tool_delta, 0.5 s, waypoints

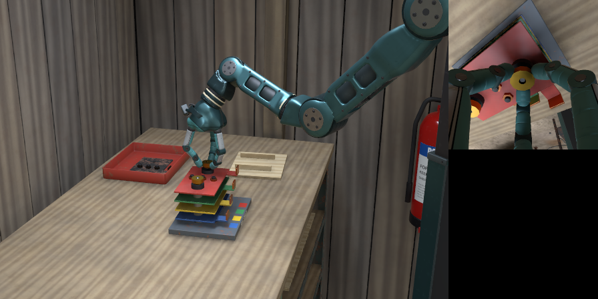R -44 571 1483, 0 100 0, 98 0 19, 24, tips 0 -21 151, 17 10 151, -17 10 151. Base. Camera 1555, 0 34 94, 100 0 0

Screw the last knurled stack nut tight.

R500500499501501547503t500498500i501501500m499501500 B500500500
